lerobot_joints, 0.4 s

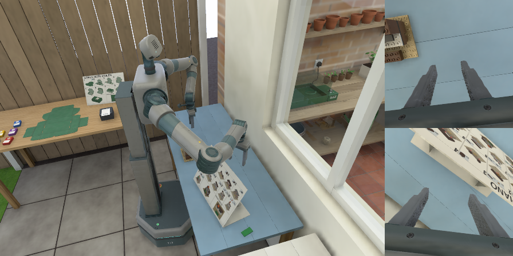R joints 70 57 -84 116 -104 85 12, 517 -310 278, -1 0 -100, -73 68 1, 82. L joints 70 56 -130 141 36 -68 -70, 276 277 147, 0 0 -100, -16 99 0, 50. Torso joints 889. Base. Camera 238 -1368 1358, 2 80 -60, 99 -7 -7
{"right_j1.pos": 69.6, "right_j2.pos": 57.0, "right_j3.pos": -83.9, "right_j4.pos": 115.9, "right_j5.pos": -104.5, "right_j6.pos": 85.0, "right_j7.pos": 12.0, "right_grip.pos": 64, "left_j1.pos": 70.3, "left_j2.pos": 55.7, "left_j3.pos": -130.1, "left_j4.pos": 140.8, "left_j5.pos": 35.5, "left_j6.pos": -68.0, "left_j7.pos": -69.8, "left_grip.pos": 39, "t1.pos": 889.0, "forward.pos": 0.0, "left.pos": 0.0, "turn_left.pos": 0.0}

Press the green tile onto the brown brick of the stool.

{"right_j1.pos": 66.4, "right_j2.pos": 61.3, "right_j3.pos": -81.2, "right_j4.pos": 97.9, "right_j5.pos": -103.1, "right_j6.pos": 79.8, "right_j7.pos": 28.4, "right_grip.pos": 64, "left_j1.pos": 67.4, "left_j2.pos": 65.2, "left_j3.pos": -125.5, "left_j4.pos": 139.8, "left_j5.pos": 37.0, "left_j6.pos": -66.1, "left_j7.pos": -80.5, "left_grip.pos": 39, "t1.pos": 888.5, "forward.pos": 0.0, "left.pos": -0.1, "turn_left.pos": 0.0}
